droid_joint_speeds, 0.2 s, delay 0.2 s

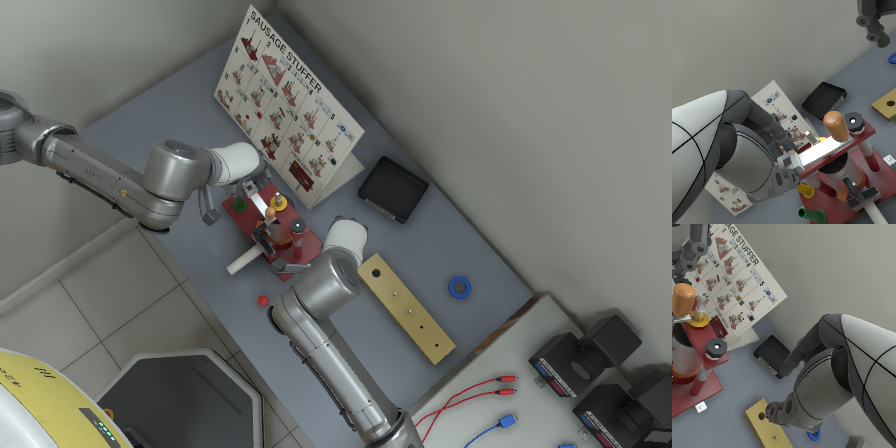R joints 41 41 -57 125 26 -82 59, 573 -90 329, 0 0 -100, 94 34 0, 22, tips 14 24 135, 16 77 136, 7 47 80, -11 44 71. L joints 39 45 -59 129 23 -85 68, 558 118 328, 0 -1 -100, -98 20 0, 17, tips 16 -34 134, 26 -67 136, 7 -67 135, -11 -47 60. Torso joints 910. Base. Camera 321 -219 1340, 27 15 -95, 65 -76 7

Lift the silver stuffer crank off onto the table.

[0.08, -0.52, -0.23, -0.26, -0.36, -0.34, 0.32, 0.79, 0.000, 0.000, 0.000, 0.000, 0.000, 0.000, 0.000, 0.000, 0.000, 0.000, 0.000, 0.000, -0.56, 0.30, 0.00, 0.06, -0.36, 0.46, -0.05, 0.98, 0.000, 0.000, 0.000, 0.000, 0.000, 0.000, 0.000, 0.000, 0.000, 0.000, 0.000, 0.000, 0.000, 0.000, 0.000, 0.00]
